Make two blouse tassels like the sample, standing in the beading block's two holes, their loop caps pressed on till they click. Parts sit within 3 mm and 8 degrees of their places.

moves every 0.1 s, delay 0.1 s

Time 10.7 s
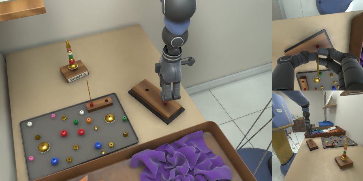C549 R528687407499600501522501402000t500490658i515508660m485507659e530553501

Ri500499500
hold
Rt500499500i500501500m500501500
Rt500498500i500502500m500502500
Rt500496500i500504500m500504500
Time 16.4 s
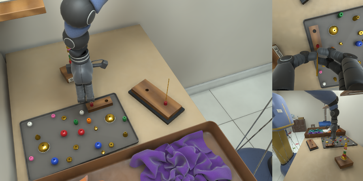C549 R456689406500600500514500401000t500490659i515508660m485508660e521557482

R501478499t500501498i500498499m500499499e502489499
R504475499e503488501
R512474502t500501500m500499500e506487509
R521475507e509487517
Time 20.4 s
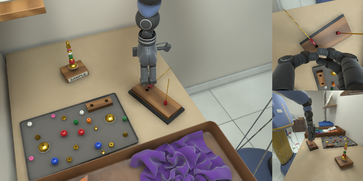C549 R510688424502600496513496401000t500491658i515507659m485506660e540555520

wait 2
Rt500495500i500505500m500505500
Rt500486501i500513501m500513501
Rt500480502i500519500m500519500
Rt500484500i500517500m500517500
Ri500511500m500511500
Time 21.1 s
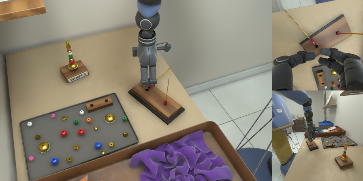C549 R510688424502600496513496401014t500480659i515517660m485517660e540555520

hold
Rt500499500
hold
hold
R501497499e501499502
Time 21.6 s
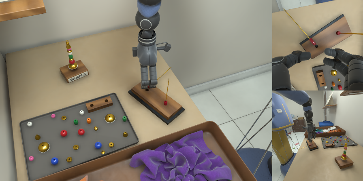C549 R510688424502600496513496401034t500471659i515527660m485527660e540555520

R501489500e503493502
R501480499e505489504
R502469499e508485506
R501461499e509482505
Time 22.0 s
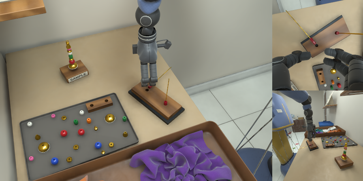C549 R510683425502600496513496401034t500471659i515527660m485527660e541552520

R500457499500501500500e510480504
R498460496500504500500e508480501
R489479487501510500500e495491489
R479500478501515499500e482504476
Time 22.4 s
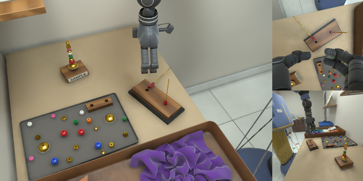C549 R509665424501600496508496400034t500471659i515527660m485527660e544542520

R475516474501517499500e477512472
R475523475501517500500e477516471
R477525476501517501500e479517473
R478524476501517501500
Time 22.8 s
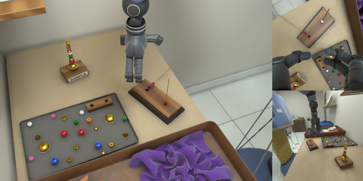C549 R499671414502600497486498401034t500471659i515527660m485527660e536546510

R477524476501517501500
R476525476501517501500
R476525476500517501500
R477525476500517502500
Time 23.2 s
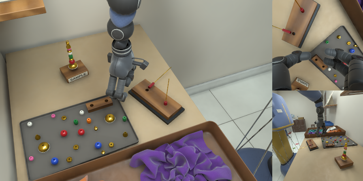C549 R488683403501600499460500408034t500471659i515527660m485527660e527554496

R480527479501517502500e486522473
R484529483501516501500e488523476
R490526489500512501500e492521485
R496521495500507501500
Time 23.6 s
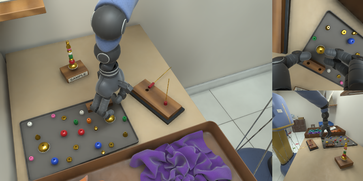C549 R479695394501600500438501422034t500471659i515527660m485527660e521564483

R500511498500503501500
hold
hold
R499503502
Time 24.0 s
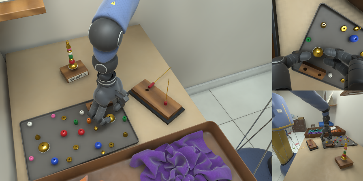C549 R478701393500600500433500426034t500471659i515527660m485527660e519568481

R497508503
R498512502
R500514500
R501514499
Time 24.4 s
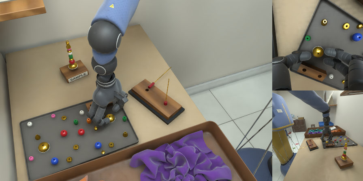C549 R476706394500600500433500426034t500471659i515527660m485527660e519571481

R501512499
R501506500
hold
Ri500501501m500501501
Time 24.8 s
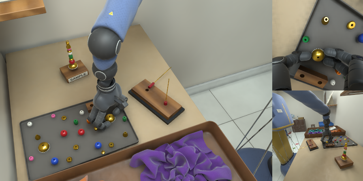C549 R476710394500600500433500426034t500471658i515527659m485527659e519573480

hold
Rt500505501i500497501m500497501
Ri500496501m500496501
hold
Rt500498500i500500501m500500501
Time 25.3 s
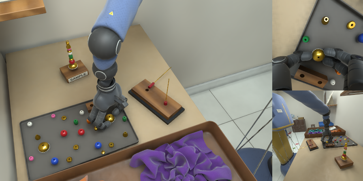C549 R476710394500600500433500426029t500474658i515525660m485525660e519574481

R501502500t500500499i500499499m500499499
Rt500501499m500498499
R501500500
R502492500t500502500i500499500
R502483500e501491501
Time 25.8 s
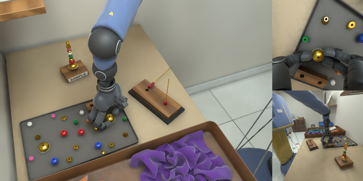C549 R476710394500600500433500426028t500474658i515525659m485525659e519573481

R503473500t500503500i500498500e503484505
R508469501m500498500e504483507
R518468504i500497500e506483513
R528467507t500502499i500497499e509481520
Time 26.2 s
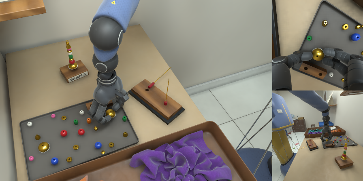C549 R478700395500600500433500426027t500474659i515525660m485524660e520567483

R536468510t500503499m500497499e511483523
R541469511i500497499e512485524
R543469511e513484525
R543470511e513484523
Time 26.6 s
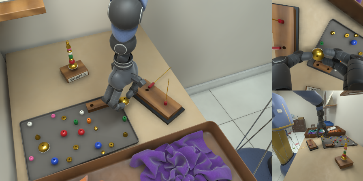C549 R492686399499600500433499426027t500474659i515524660m485524660e525558493

R543470511e514484523
R542470511e514485521
R542471511e514486520
R539473510e514485518
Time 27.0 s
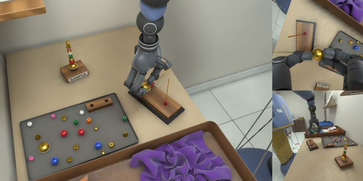C549 R511673404498600500433499426027t500474659i515524660m485524660e531550504

R531479508e513480511
R522485505e511476505
R512491501e506485502
Re502496502
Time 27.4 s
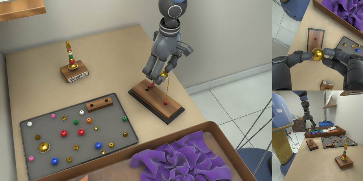C549 R524664409499600500433499426027t500474659i515524660m485524660e537541509

hold
R501499500500500499500
hold
R502499499
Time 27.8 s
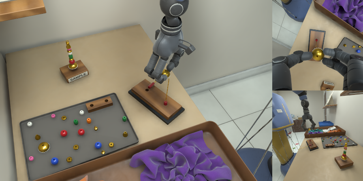C549 R525664409500600500433500426027t500474659i515524660m485524660e538539509

R505501497
R508504495499500499500
R508505496
R506505498
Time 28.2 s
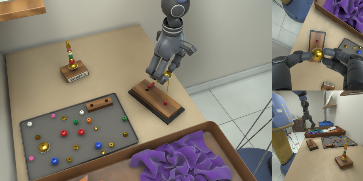C549 R527665408501600499433500426027t500474659i515524660m485524660e537541508

R504504499
R502503499
R501503499
R501504499
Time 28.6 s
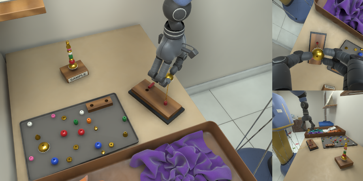C549 R528667408501600499433500426027t500475659i515524660m485524660e536542508

R501505499
R501507499
R501512499i500498499m500499500
R501518499e496511500
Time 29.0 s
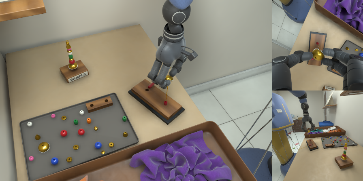C549 R528670408501600499433500426024t500476659i515522659m485523659e535545508

R501524499t500502499i500499500m500498500
R502527499i500499500
R501529499t500502501i500498502m500498501
R501528499t500503501i500497501m500496501e494520499
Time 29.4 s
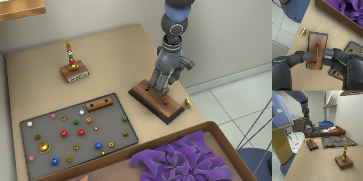C549 R528682408502600499433500426020t500478657i515521659m485521659e532553506

R502525499t500504501i500496501m500496500e495517499
R501519500t500504500i500495500m500495500e497515500
R501510500t500503500i500495500m500495500
Rt500503500i500495500m500495500
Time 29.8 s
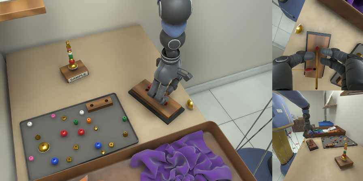C549 R528692408502600499433500426013t500482658i515517660m485517660e530558504

Rt500503500i500495500m500495500
Rt500504500i500495500m500495500
R501499499t500504500i500495500m500495500
Rt500504500i500495500m500495500
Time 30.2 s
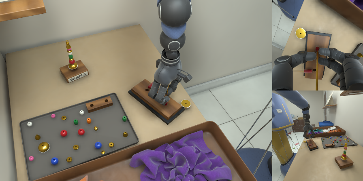C549 R528693408501600499433500426004t500485659i515511660m485511660e530558504

Rt500504500
Rt500504500
Rt500501499i500498499m500498499
Rt500502498i500497498m500497498
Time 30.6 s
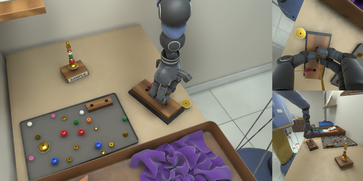C549 R528693408501600499433500426000t500490659i515507660m485507660e530558504

Rt500499499i500500499m500500499
Rt500494500i500507500m500507500
Rt500489501i500513501m500513501
Rt500490501i500513501m500513501
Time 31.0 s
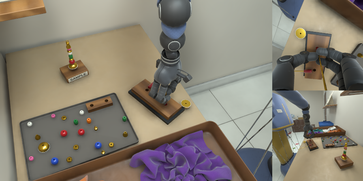C549 R528693408501600499433500426000t500489658i515507659m485507659e530558504

hold
hold
Rm500501500
hold
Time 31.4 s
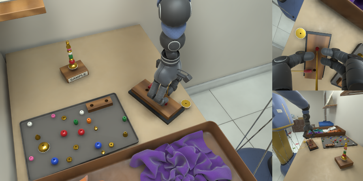C549 R528693408501600499433500426017t500480659i515519660m485519660e530558504

hold
hold
hold
R501498499
R501490499
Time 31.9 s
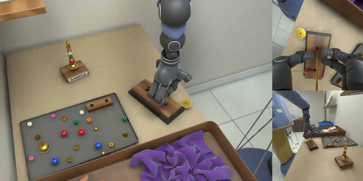C549 R528693408501600499433500426018t500479659i515520660m485519660e530558504

R501479499
R501468499
R501459500e510476506
R502455499e512471507
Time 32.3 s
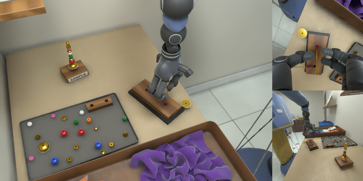C549 R528685408501600499433500426018t500479659i515520660m485519660e532554506

R501454498e512473507
R501454499e513475507
R501455499e513475507
R501455499e513477505
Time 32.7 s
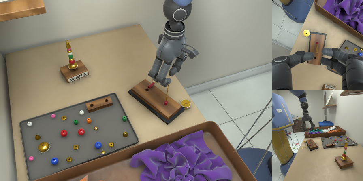C549 R528665408501600499433499426018t500479659i515520660m485519660e537540509

R501455499e514476506
R502466502501494500500e514474503
R504481505502486501500e513474500
R505498507502482501500e509484501
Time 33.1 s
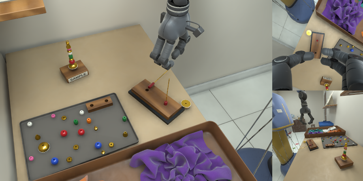C549 R528647408501600499436500423018t500479659i515520660m485519660e544528511

R505510508501482502500e504499504
R505515508501482502500
R504516508501482502500
R505516508501482502500
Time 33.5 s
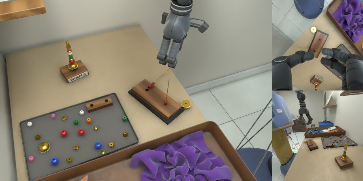C549 R530650412498600501459500409018t500479659i515520660m485519660e546525511

R506517508501482502500
R505517507501482503500
R505516507500482503500e500519513
R505516507500482503500e501521516
